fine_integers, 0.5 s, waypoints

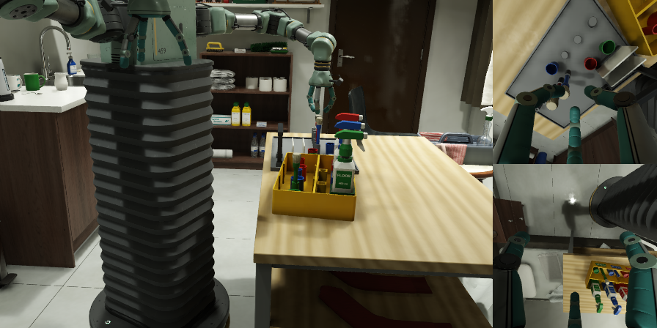R 339 -343 438, 0 0 -100, 0 100 0, 142, tips 0 -82 147, 71 41 147, -71 41 147. L 430 476 200, 0 0 -100, 17 -99 0, 35, tips 0 25 147, 22 -13 146, -22 -13 146. Base. Camera 1038 -1097 525, -48 82 -31, 86 51 1
33866,-34337,43808,0,-31404,-4,14210,0,-8182,14668,7072,4081,14673,-7071,4081,14674,42951,47559,20019,31262,2620,-15,3540,0,2549,14672,2233,-1314,14628,-2231,-1276,14643,0,0,0

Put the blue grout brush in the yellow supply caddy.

33882,-34345,43799,6,-31416,-1,14210,0,-8180,14669,7068,4079,14675,-7068,4079,14675,42288,50492,19493,31183,3455,-23,3576,0,2508,14621,2239,-1327,14623,-2182,-1275,14649,-58,11,-1
